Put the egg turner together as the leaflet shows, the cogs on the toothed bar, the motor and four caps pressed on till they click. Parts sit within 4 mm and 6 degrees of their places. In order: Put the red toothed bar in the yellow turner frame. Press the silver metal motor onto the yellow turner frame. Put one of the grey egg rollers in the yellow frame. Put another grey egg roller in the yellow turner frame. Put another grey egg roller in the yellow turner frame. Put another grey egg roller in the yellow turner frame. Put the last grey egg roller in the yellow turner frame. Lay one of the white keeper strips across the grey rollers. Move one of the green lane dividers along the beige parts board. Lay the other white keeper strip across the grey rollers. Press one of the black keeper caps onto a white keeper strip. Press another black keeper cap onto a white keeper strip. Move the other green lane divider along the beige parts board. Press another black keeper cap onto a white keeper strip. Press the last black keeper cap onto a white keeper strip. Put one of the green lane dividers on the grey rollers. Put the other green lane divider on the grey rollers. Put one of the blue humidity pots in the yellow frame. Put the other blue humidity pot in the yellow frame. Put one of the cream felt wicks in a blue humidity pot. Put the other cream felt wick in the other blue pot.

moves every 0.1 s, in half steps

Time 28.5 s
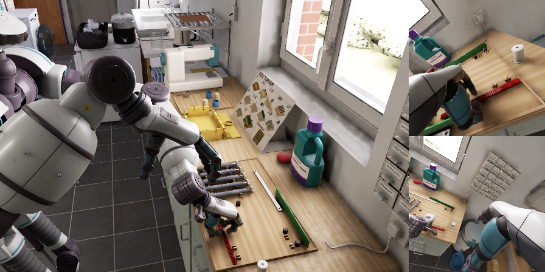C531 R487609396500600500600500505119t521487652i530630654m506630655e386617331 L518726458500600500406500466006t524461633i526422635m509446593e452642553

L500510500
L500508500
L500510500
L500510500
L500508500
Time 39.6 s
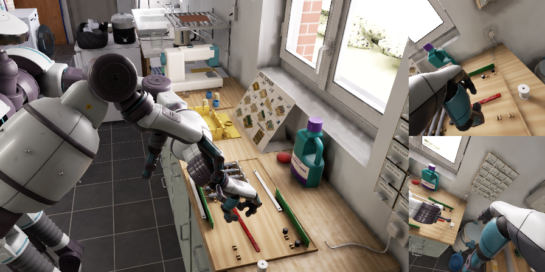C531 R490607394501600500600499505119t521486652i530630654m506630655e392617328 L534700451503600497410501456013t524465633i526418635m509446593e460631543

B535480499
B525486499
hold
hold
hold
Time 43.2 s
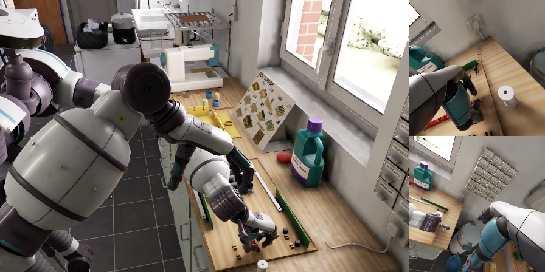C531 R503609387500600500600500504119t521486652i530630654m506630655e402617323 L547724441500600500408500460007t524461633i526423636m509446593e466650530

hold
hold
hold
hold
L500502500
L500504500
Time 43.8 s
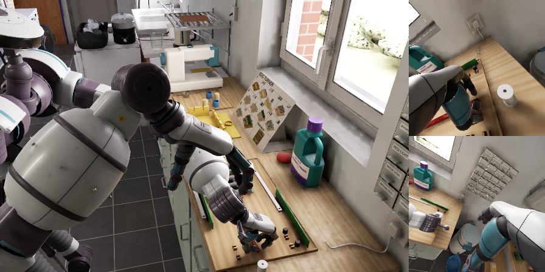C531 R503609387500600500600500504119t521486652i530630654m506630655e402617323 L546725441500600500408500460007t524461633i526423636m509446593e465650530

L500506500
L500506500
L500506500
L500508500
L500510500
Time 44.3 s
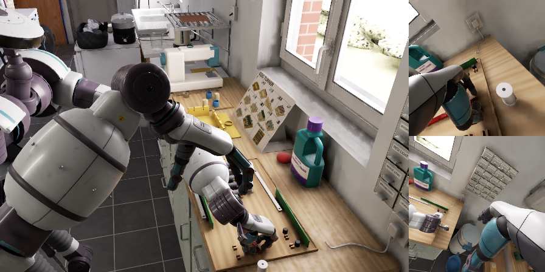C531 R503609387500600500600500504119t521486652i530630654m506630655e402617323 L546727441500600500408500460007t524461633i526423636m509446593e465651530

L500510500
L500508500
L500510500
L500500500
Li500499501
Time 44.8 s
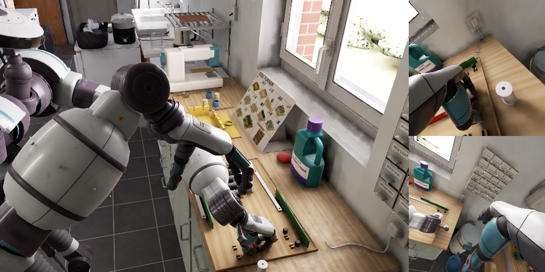C531 R502609387500600500600500504119t521486652i530630654m506630655e402617323 L546728441500600500408500460007t524461633i526423635m509446593e465652529

hold
hold
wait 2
L502498501
Lt500498500i500501500
Lt500495500i500505500
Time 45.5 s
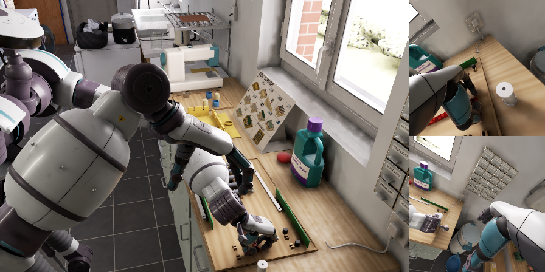C531 R503609387500600500600500504119t521486652i530630654m506630655e402617323 L547728441500600500408500460006t524461633i526423635m509446593e465652530

Lt500495500
Lt500496500i501505500
Lt500497500i501505500
Lt500499498i500503498
Lt501491495i501509494m500500497
Lt502484491i503515490m500501496
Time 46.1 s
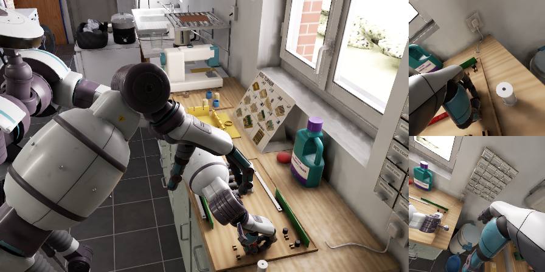C531 R503609387500600500600500504119t521486652i530630654m506630655e402617323 L547728441500600500408500460000t524457632i527429635m509446592e465652530

Lt503482491i504517490
Lt503481491i504518490m500500496
Lt503481490m500500496
Li504519489m500500496
Lm500500496
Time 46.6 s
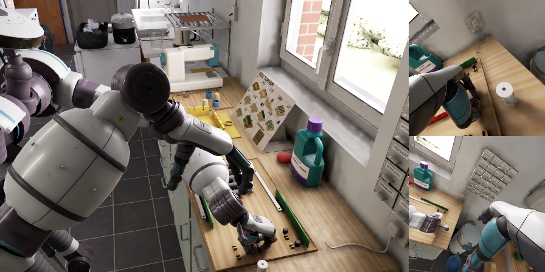C531 R502609387500600500600500504119t521486652i530630654m506630655e402617323 L547728441500600500408500460000t524456633i527429635m509446585e465652530

L500498500
L500490500m500500496
L500478500
L499458497
L499444497m500499498
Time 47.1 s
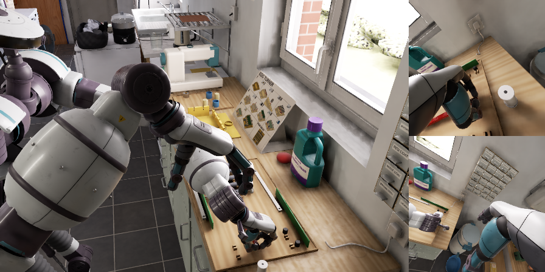C531 R503609387500600500600500504119t521486652i530630654m506630655e402617323 L547723441500600500408500460000t524456633i527429636m509446580e466650530

L498438496e510466507
L497438498e510464507
L499434497e508464505
L500432500e508466505
L500422504e508460510
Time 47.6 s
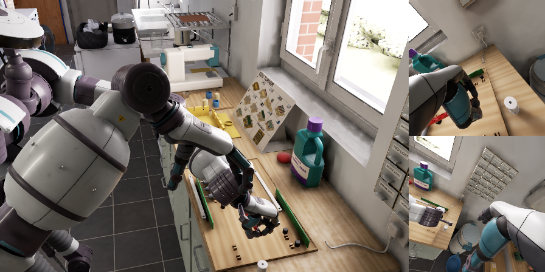C531 R503609387500600501600500504119t521486652i530630654m506630655e402616323 L546706441500600500408500460000t524456633i527429636m509445579e468641532

L499418513e509458520
L498434547502502501500e508466550
L493472584503502502500e503486583
L496496609503502502500e497498600
L496504614503502502500e490500603
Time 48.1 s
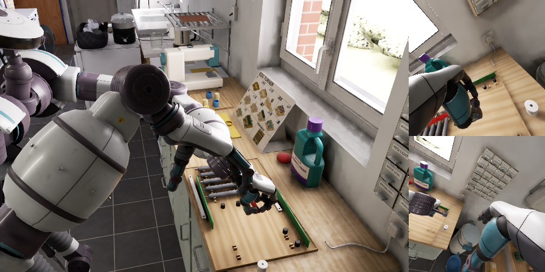C531 R502609387500600501600500504119t521486652i530630654m506630655e402617323 L545694455500600501408501461000t524456633i527429636m509445579e469635548

L494508613503502502500e487500601
L493510610503502502500e484500599
L494508608505502503500e480498594
L494506608e476498592
L493508610503502502500e472498591
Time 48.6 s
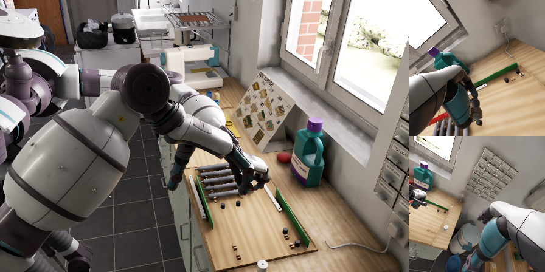C531 R503609387500600501600499504119t521486652i530630654m506630655e402616323 L544695484499600504407501463000t524456633i527429636m509445579e464635574

L495510611503502502500e469498589
L495506611503502502500e466494585
L496508609503502502500e463494583
L494508608503502502500e460494581
L494506608503502502500e457494577
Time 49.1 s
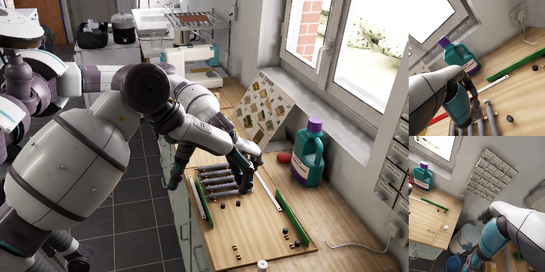C531 R503609387500600501600500504119t521486652i530630654m506630655e402617323 L542697513499600507406501465000t524456633i527429636m509445579e455634597

L493508610503502502500e456494576
L493508610504502500500e453494572
L493506610504502500500e451494568
L494504608503502502500e449492565
L494508608503502502500e448492562
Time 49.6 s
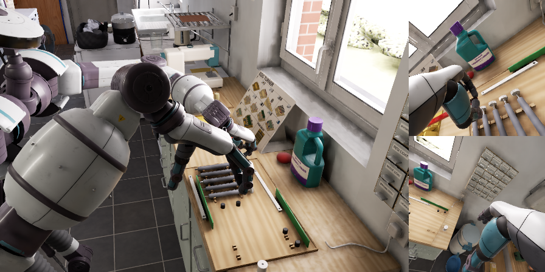C531 R503609387500600501600500504119t521486652i530630654m506630655e402616323 L540699541498599510406501467000t524456633i527429636m509445579e442632615

L496508609503502502500e447492561
L495508611504502500500e446492558
L493508610e445492555
L493508610504502500500e446492551
L493506610e446494546
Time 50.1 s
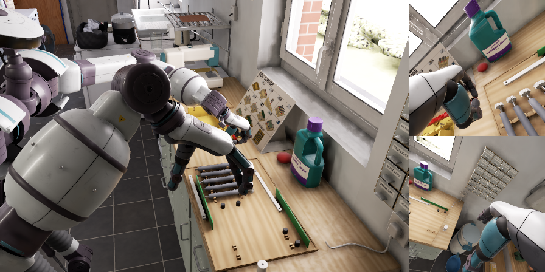C531 R503609387500600501600500504119t521486652i530630654m506630655e402616323 L538701570497599513405501469000t524456633i527429636m509445579e428630630

L494506608504502500500e448494543
L494506608e448492540
L494508608503502502500e450494537
L495504611503502499500e452492533
L493510610504502500500e454494530
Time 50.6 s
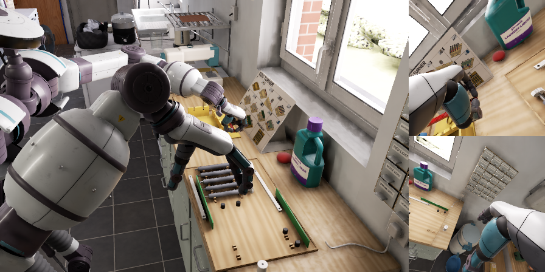C531 R503609387500600501600500504119t521486652i530630654m506630655e402617323 L537703598496599516405501470000t524456633i527429636m509445579e415629640

L494510605e457494527
L496518588503502499500
L497530564
L497534534
L500528512
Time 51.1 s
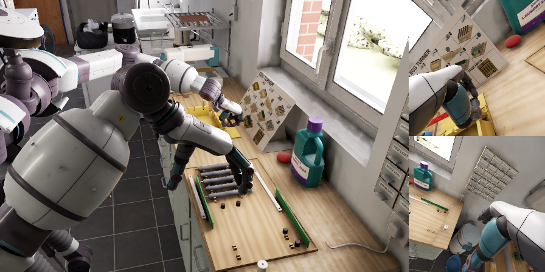C531 R502609387500600500600500504119t521486652i530630654m506630655e402617323 L535709619496598518404502472000t524456633i527429636m509445579e408629644

L501514498t504481490i504519487m500499500
L501504498
hold
hold
hold
hold
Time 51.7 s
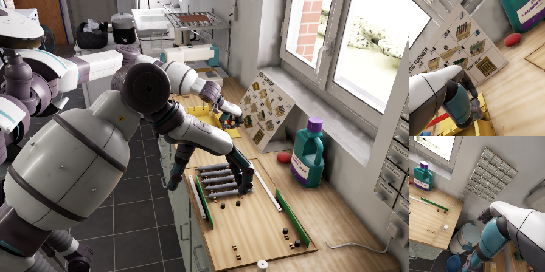C531 R503609387500600500600500504119t521486652i530630654m506630655e402617323 L535711619497598518404502472000t524456633i527429636m509444579e408630644

hold
hold
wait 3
L500502500498500499500
L502506501494500498500
L502510504489500495500
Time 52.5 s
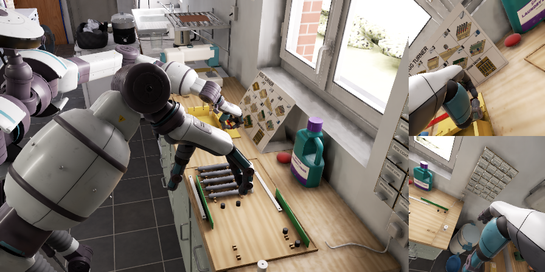C531 R503609387500600500600500504119t521486652i530630654m506630655e402617323 L536712618498599515404502471000t524456633i527429636m509444579e407630644

L504514505484500492500
L502524504487500491500
L501534503492498495500
L500536500494496498500
L502528501496494500500
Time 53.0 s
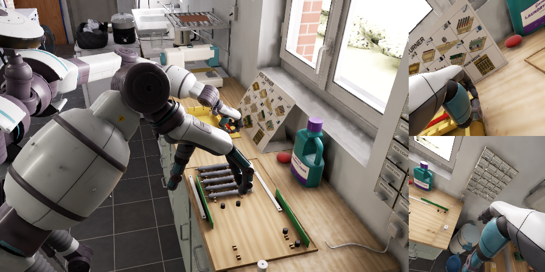C531 R503609387500600500600500504119t521486652i530630654m506630655e402617323 L536719619502600506405503469000t524456633i527429636m509444579e405634645

L500520500497492501500
L500512500498490503500e510498495
L500508500498488503500
L500508500496490502500
L498510499493494500500
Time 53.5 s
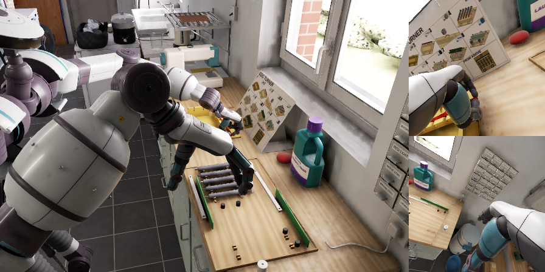C531 R503609387500600500600500504119t521486652i530630654m506630655e402617323 L536722619499600503408501461000t524456633i527429636m509444579e407634644

L500508500492498497500
L499508502492500497500
L499508502494502498500
L500504500496506500500
L502504501498508499500
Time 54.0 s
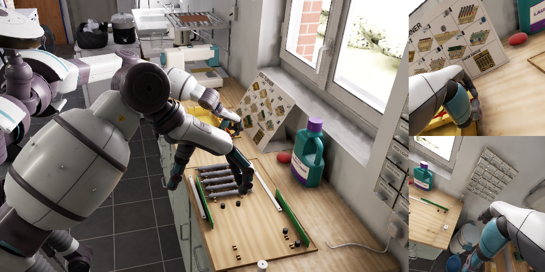C531 R503609387500600500600500504119t521486652i530630654m506630655e402617323 L536724618501600497407500464000t524456633i527429636m509444579e406635644

L502502501498508499500
L500504500498508499500
L500502500498510499500
L500502500498510499500
L502502501498504499500
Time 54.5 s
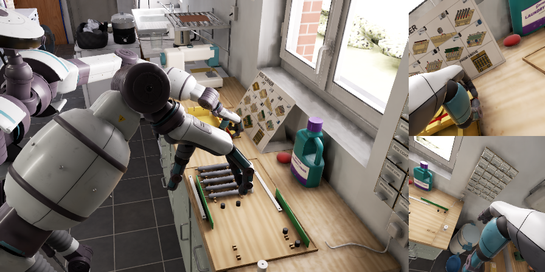C531 R503609387500600500600500504119t521486652i530630654m506630655e402617323 L537724618502600496404500471000t525456633i527429636m509444579e405635645

L500504500
L500504500501494498500
L500504500503492495500
L500504500503492495500
L500502500502494497500
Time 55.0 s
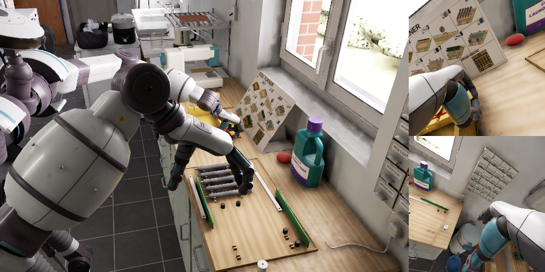C531 R503609387500600500600500504119t521486652i530630654m506630655e402617323 L537725619504600498406503466000t524456633i527429636m509444579e405636645

hold
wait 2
Lt502490496i502510495
L500500500t499500500i500501500
Lt500501500i500499500
hold
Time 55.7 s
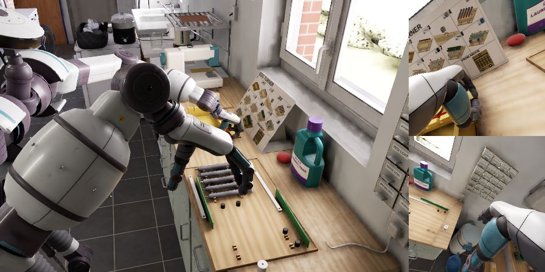C531 R503609387500600500600500504119t521486652i530630654m506630655e402617323 L537725619505600498406504465000t524457633i527429636m509444579e405636645

Lt501501500i500499500
Lt500501500i500499500
Lt500503500i499497500
hold
Lm500500501
Lt500499500m500501507
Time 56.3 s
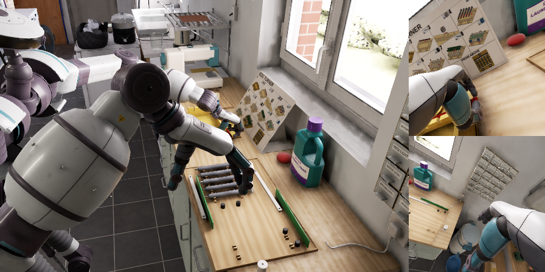C531 R503609387500600500600500504119t521486652i530630654m506630655e402617323 L537725619505600498406504465005t524460633i526425636m509444579e405637645

L501500498m500500507
L503500492501504503500i500500499m500500507
L501500487502508504500m500500507
L503498481504512505500m500501506
L506498480501512506500
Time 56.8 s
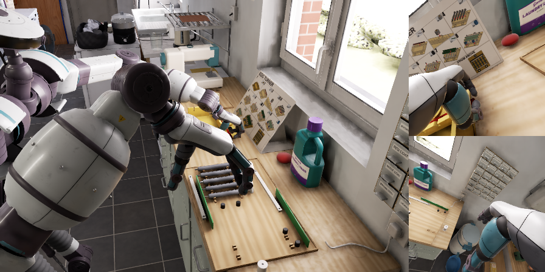C531 R503609387500600500600500504119t521486652i530630654m506630655e402617323 L537725616502600500404502471003t524459633i527425635m509446591e406636644

L513498484501510506500m500500502
L518502495
L521504504502500501500e522496488
L517504514500494500500
L509500520500486500500
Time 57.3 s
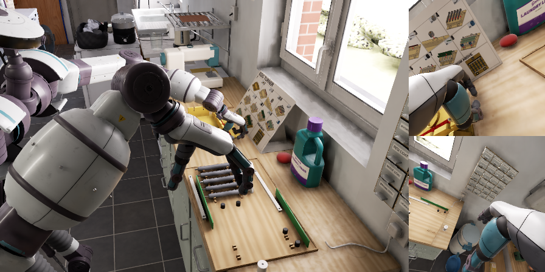C531 R503609387500600500600500504119t521486652i530630654m506630655e402616323 L542726616500600500404500472003t524459633i527425635m509445592e411636641

L496500524500482500500
L493500522500480500500
L494500517500478500500
L496500514500476500500
L494500513500476500500
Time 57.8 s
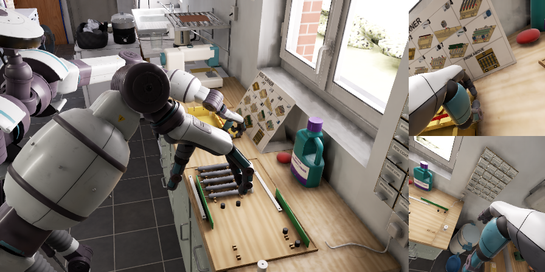C531 R502609387500600500600500504119t521486652i530630654m506630655e402617323 L540725621500600499411500454003t524459633i527425635m509445592e411637641

L494502513502476501500
L494502513502474501500
L495500511500474500500
L495500511500476500500
L497500512502476501500
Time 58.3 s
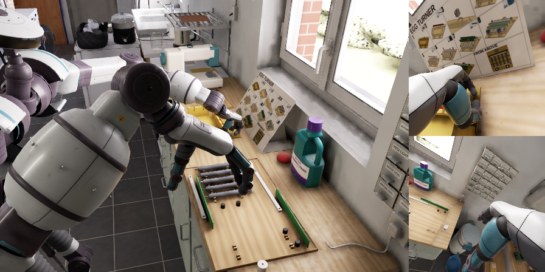C531 R503609387500600500600500504119t521486652i530630654m506630655e402617323 L538726624500600499424499435003t524459633i527425635m509445592e412638640

L496500509502480501500
L498500506502484501500e508496495
L501500503502490501500
L507500500500492500500
L511500502500492500500
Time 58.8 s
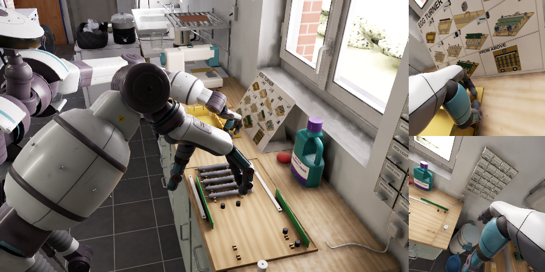C531 R503609387500600500600500504119t521486652i530630654m506630655e402617323 L539726625500600499433499426003t524459633i527425635m509445592e414638639

L513500506500490500500
L512500508500490500500
L510502511500490500500
L503502509502490501500
L499500509503492499500
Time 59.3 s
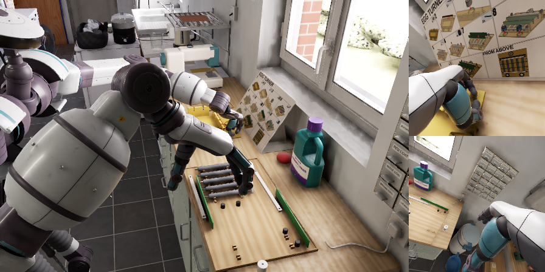C531 R503609387500600500600500504119t521486652i530630654m506630655e402617323 L541726628499600500439499420003t524459633i527425635m509445592e417639636

L495500504501494498500
L493500503500494500500
L493500503500494500500
L495500504500496500500
L494502501500496500500
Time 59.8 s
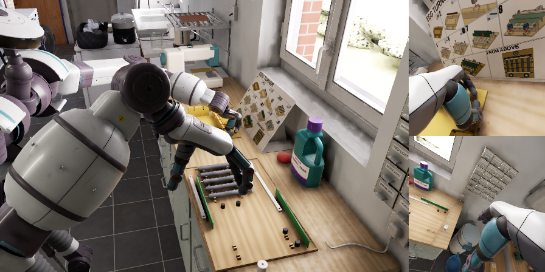C531 R503609387500600500600500504119t521486652i530630654m506630655e402617323 L540726628500600500443500418003t524459633i527425635m509445592e417639637

L496500502
L497500501500498500500
hold
hold
hold
L500494500
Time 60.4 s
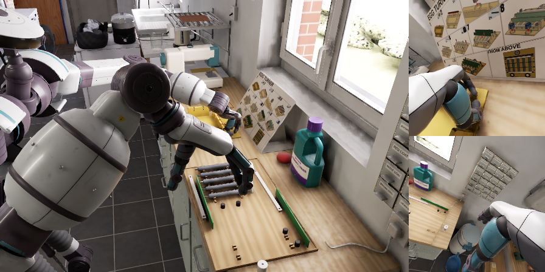C531 R503609387500600500600500504119t521486652i530630654m506630655e402617323 L539726628500600500444500417003t524459633i527425635m509445592e417639637

L503484499500502500500
L504470498500504500500
L505460496500506500500e500478504
L504454498
L503454499
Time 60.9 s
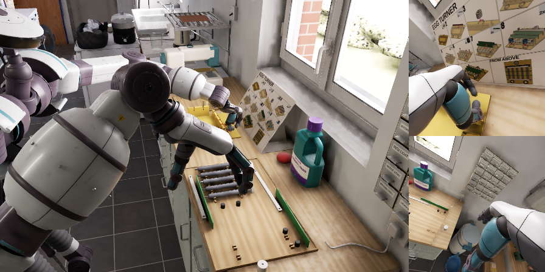C531 R502609387500600500600500504119t521486652i530630654m506630655e402616323 L540717628501600500442500419003t524459633i527425635m509445592e416635638

L498468499
L500478500
L503488499
hold
hold
hold
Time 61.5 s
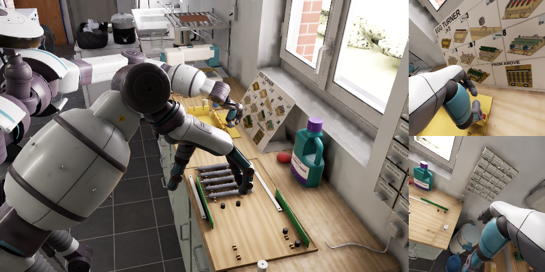C531 R503609387500600500600500504119t521486652i530630654m506630655e402616323 L540713628500600500442500419003t524459633i527425635m509445592e416634639

Lt500501501i500498503m500500501
Lt500508509i498487513m499499514
Lt500528520i499467520m498488539
Lt499541519i501455515m497454556
Lt500541509i505462504m498429544
Lt498528499i505481498m499438521
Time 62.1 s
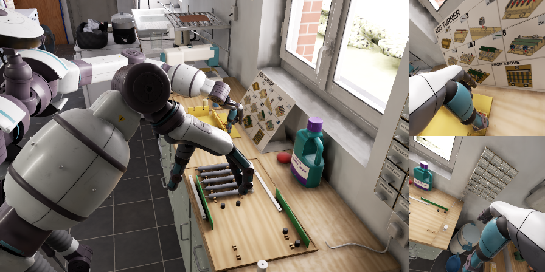C531 R503609387500600500600500504119t521486652i530630654m506630655e402616323 L540713628500600500442500419088t524499655i527377655m506404651e416634639

Lt498515497i503493498m500468503
Lm500489499
hold
Lm500498500
hold
L499494502t500497501i500504500m500505500
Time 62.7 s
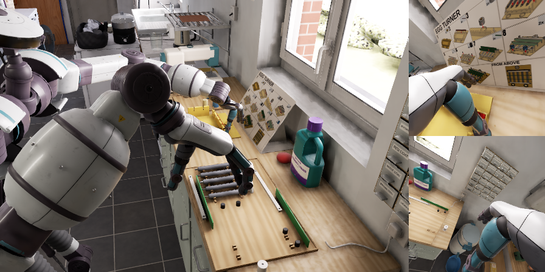C531 R503609387500600500600500504119t521486652i530630654m506630655e402616323 L540713628500600500442500419119t522514652i530372654m506370654e416634639

L499484502t500493501i500507500m500509500
L495468508t500490501i500509500m500511500
L487454520t500489500i500507499m500511500
L472454544502496501500t499490500i500507499m500511500
L457470570499494502500t499490500i500509500m500511500e454478530
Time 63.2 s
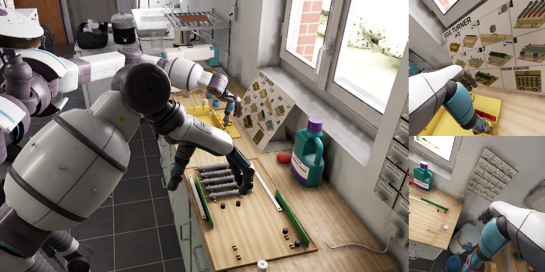C531 R503609387500600501600500504119t521486652i530630654m506630655e402616323 L536704634500600501443501418092t521499653i529386654m506387654e412631642

L446488587499494502500t500490500i500510500m500511500e441480536
L444496595500494500500t500489500i500511500m500511500e437486535
L443502592500494500500t500489500i500511500m500511500e437490531
L443498592500494500500t500489500i500510500m500505500
L444498590500494500500t500496500i500505500m500505500
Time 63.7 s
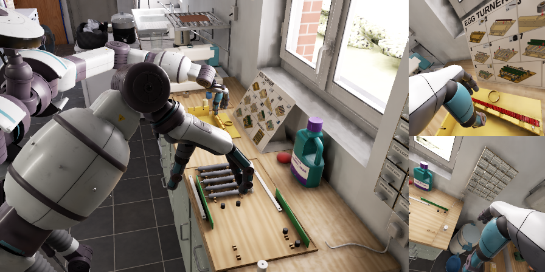C531 R503609387500600501600500504119t521486652i530630654m506630655e402616323 L522703658500600500447500415060t521483653i529402655m506401654e396627650

L443502592500494500500t500497500i500504500m500503500
L443500592500494500500t500497500
L443500592500494500500i500503500
L445500593500494500500t501488499i500508499m500504499
L445500593500494500500t500499500i501500500m500501500
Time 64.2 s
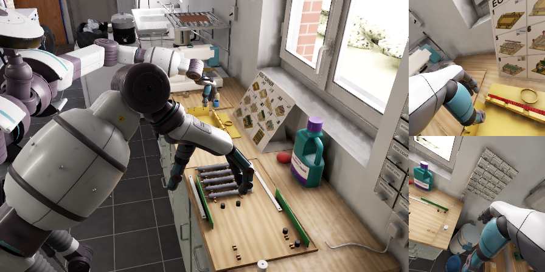C531 R503609387500600501600500504119t521486652i530630654m506630655e402617323 L507703682500600500452500412047t522475653i529409654m506406654e382625655

L443500592500494500500
L443500592500494500500m500498501e457484511
L443500592500494500500i500498500
L443500592500494500500
L443500592500494500500
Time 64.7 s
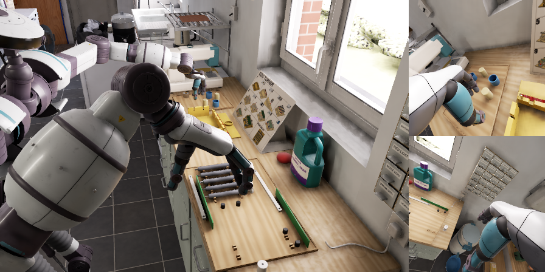C531 R503609387500600501600500504119t521486652i530630654m506630655e402617323 L492703705499600499457499410054t521479653i530405654m506405655e371623657

L443500592501492498500
L443500592501492498500
L443500592502494501500
L445500593502494501500
L446502591500494500500
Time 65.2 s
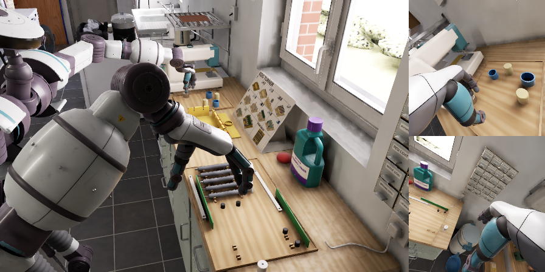C531 R502609387500600501600500504119t521486652i530630654m506630655e402617323 L477703729499600500462499407054t521479653i530405654m506405655e365622658

L450512582500494500500
L460528562501496498500
L475538539
L489536517
L500522504
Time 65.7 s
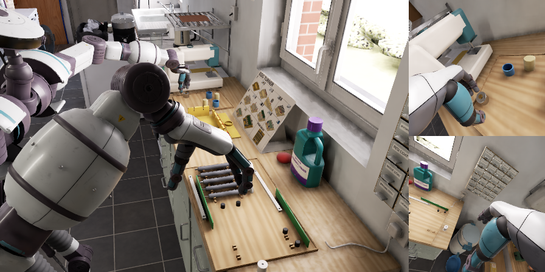C531 R502609387500600500600500504119t521486652i530630654m506630655e402617323 L470710741500600499464499407054t521479653i530405654m506405655e365623658

L501510498
hold
hold
hold
hold
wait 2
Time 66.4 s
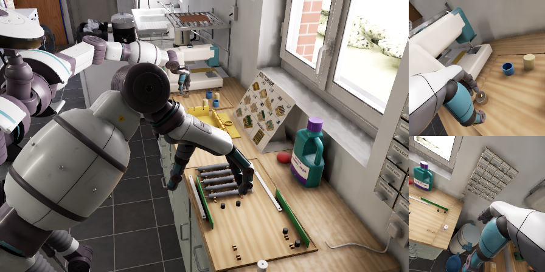C531 R503609387500600500600500504119t521486652i530630654m506630655e402617323 L470710741500600500464500407054t521479653i530405654m506405655e366624658

L503504507
L509510513500498500500
L514520523
L517526530e549514491
L515532524
